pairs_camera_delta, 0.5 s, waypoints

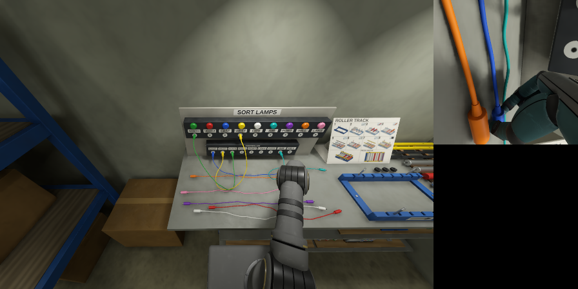R 533 169 909, 71 52 48, -3 -66 75, 4, tips 13 28 104, 13 51 104, 6 38 52. Base. Head 0 42. Camera 741, 0 -75 -66

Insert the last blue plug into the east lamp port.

position x=-8 y=-13 z=-48 grip=-4 thumb thumb_x=+1 thumb_y=+9 thumb_z=-3 index index_x=+1 index_y=-10 index_z=-3 middle middle_x=+0 middle_y=+0 middle_z=+0
